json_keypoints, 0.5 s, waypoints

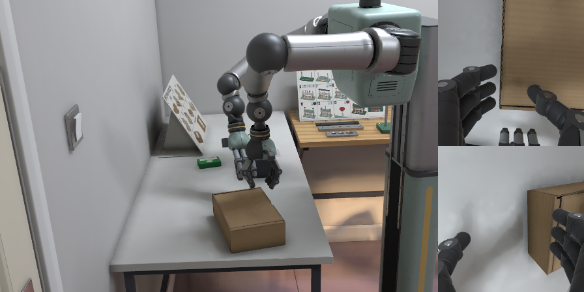R 434 -98 891, -5 41 -91, -10 91 41, 99, tips 0 -60 145, 23 57 146, 0 57 146, -23 57 147. L 398 48 924, 0 1 -100, 99 10 0, 38, tips 0 29 144, 23 -26 147, 0 -26 146, -23 -26 147. Base. Camera 649 1520 1598, -8 -94 -34, -99 11 -6
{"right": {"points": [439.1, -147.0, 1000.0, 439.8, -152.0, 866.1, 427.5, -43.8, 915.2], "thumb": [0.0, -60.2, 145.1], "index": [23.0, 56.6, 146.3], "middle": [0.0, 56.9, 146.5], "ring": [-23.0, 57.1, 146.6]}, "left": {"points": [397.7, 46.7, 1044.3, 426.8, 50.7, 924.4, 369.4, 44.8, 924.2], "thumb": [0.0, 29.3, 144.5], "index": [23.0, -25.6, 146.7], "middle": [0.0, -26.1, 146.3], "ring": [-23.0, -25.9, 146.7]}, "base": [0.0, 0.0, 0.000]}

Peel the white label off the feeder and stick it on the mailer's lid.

{"right": {"points": [440.4, -148.8, 1004.2, 439.2, -139.3, 877.0, 430.3, -60.8, 912.4], "thumb": [0.0, -46.6, 145.3], "index": [23.0, 36.1, 146.3], "middle": [0.0, 35.3, 146.5], "ring": [-23.0, 36.1, 146.6]}, "left": {"points": [398.8, 45.9, 1046.9, 422.1, 49.4, 926.9, 375.9, 44.6, 926.8], "thumb": [0.0, 24.3, 144.4], "index": [23.0, -22.5, 146.7], "middle": [0.0, -23.3, 146.3], "ring": [-23.0, -22.8, 146.6]}, "base": [-0.1, 0.8, 0.000]}
